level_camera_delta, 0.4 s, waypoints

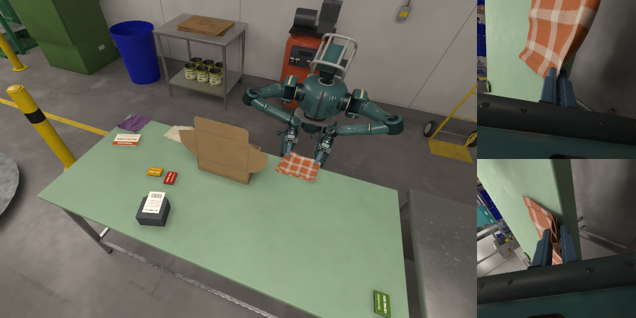R 316 1016 962, -18 62 -76, 23 78 58, 14. L 474 1021 910, -45 60 -66, 22 79 57, 4. Base. Camera 1857, 2 74 68, 100 -2 0

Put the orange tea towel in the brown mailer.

R502507505501500500492 L500501500500500500496 B500500500
